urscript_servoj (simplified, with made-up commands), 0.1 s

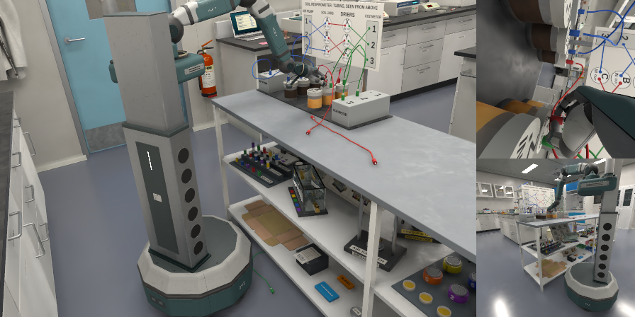R joints 33 68 89 -43 -64, 635 -407 909, 23 -80 -55, 97 22 8, 0, tips 16 37 106, 19 60 107, 6 45 63. Torso joints 763. Base. Camera -1047 -1131 1437, 71 55 -44, 58 -81 -8
servoj([0.5823, 1.1843, 1.5522, -0.7588, -1.1226])
rq_move(255)
set_thumb([0.016, 0.037, 0.106])
set_index([0.019, 0.060, 0.107])
set_middle([0.006, 0.045, 0.063])
set_torso([0.763])
set_base([0.000, 0.000, 0.0000])

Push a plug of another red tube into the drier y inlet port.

servoj([0.5831, 1.2125, 1.5350, -0.7626, -1.1144])
set_thumb([0.020, 0.052, 0.097])
set_index([0.021, 0.046, 0.099])
set_middle([0.006, 0.044, 0.063])
set_base([0.000, 0.000, 0.0004])
